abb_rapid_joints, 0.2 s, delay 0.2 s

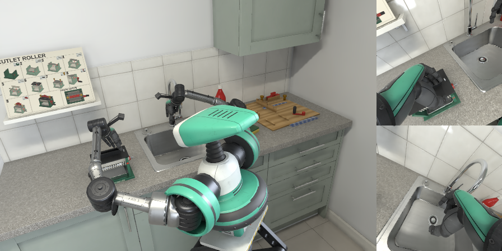R joints 114 68 -72 115 67 -106 83, 500 -308 1136, 15 8 -98, 73 -68 6, 40, tips 15 9 125, 16 84 126, 6 43 74, -10 40 66, -22 39 60. L joints 108 27 -73 74 99 -72 17, 587 -5 1109, -19 -24 -95, -79 61 1, 37, tips 15 -21 125, 21 -73 125, 4 -72 126, -13 -73 122, -27 -75 109. Torso joints 210. Base. Camera -341 777 1805, 49 -74 -47, -85 -52 -7
T_ROB_R: MoveAbsJ [114.1,68.0,-71.6,115.5,67.3,-105.7,83.2], vmax, fine, tool0;
T_ROB_R: g_MoveTo 40.0;
T_ROB_R: Set_thumb [15.3,8.9,124.7];
T_ROB_R: Set_index [15.5,84.5,125.6];
T_ROB_R: Set_middle [5.9,43.4,74.2];
T_ROB_R: Set_ring [-10.0,40.1,66.0];
T_ROB_R: Set_little [-21.7,38.9,59.9];
T_ROB_L: MoveAbsJ [107.6,26.6,-73.4,74.3,99.1,-71.9,17.3], vmax, fine, tool0;
T_ROB_L: g_MoveTo 36.6;
T_ROB_L: Set_thumb [15.2,-21.0,124.8];
T_ROB_L: Set_index [21.4,-72.8,125.4];
T_ROB_L: Set_middle [3.7,-72.4,125.8];
T_ROB_L: Set_ring [-12.9,-72.8,121.7];
T_ROB_L: Set_little [-27.1,-75.1,109.3];
Set_torso [210.0];
Set_base [0.0,0.0,0.0];

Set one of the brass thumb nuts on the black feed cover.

T_ROB_R: MoveAbsJ [114.1,68.2,-71.5,115.7,67.4,-105.7,83.2], vmax, fine, tool0;
T_ROB_R: g_MoveTo 40.4;
T_ROB_R: Set_thumb [15.4,8.6,124.7];
T_ROB_R: Set_index [15.5,84.7,125.6];
T_ROB_R: Set_middle [6.0,43.5,74.3];
T_ROB_R: Set_ring [-10.1,40.3,65.3];
T_ROB_R: Set_little [-21.5,38.9,60.0];
T_ROB_L: MoveAbsJ [107.6,26.6,-73.5,74.5,99.0,-71.9,17.6], vmax, fine, tool0;
T_ROB_L: Set_thumb [15.1,-20.6,124.8];
T_ROB_L: Set_little [-27.2,-75.2,109.3];
Set_base [-19.6,-36.4,-0.4];
